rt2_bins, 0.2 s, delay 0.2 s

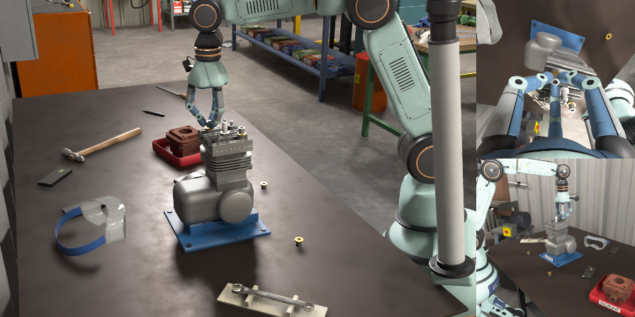R 459 135 266, 1 0 -100, -89 -46 -1, 10, tips 0 -13 146, 11 6 146, -11 6 146. Base. Camera -22 1242 711, 32 -86 -41, -94 -34 0

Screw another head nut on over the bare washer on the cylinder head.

0 128 128 128 128 128 128 210 128 127 128 129 129 128 127 129 128 128 128 128
